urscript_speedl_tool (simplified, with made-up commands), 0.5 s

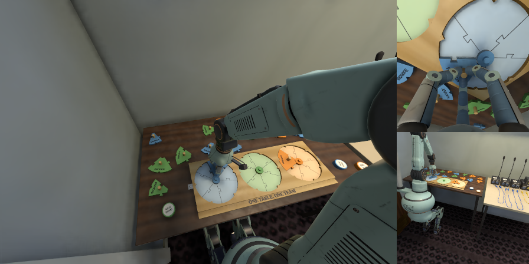R 87 548 265, -2 100 -1, -94 -2 -34, 8, tips 0 -10 146, 11 7 147, -11 7 146. Base. Head -13 50. Camera 1367, 0 76 65, 100 0 0

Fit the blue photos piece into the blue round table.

speedl(in_tool([0.000, 0.000, -0.001, 0.00, 0.00, 0.00]), a=5)
rq_move(226)
set_thumb([0.000, -0.014, 0.001])
set_index([0.009, 0.005, 0.001])
set_middle([-0.008, 0.002, 0.001])
set_base([0.000, 0.000, 0.000])
set_head([0.00, 0.00])
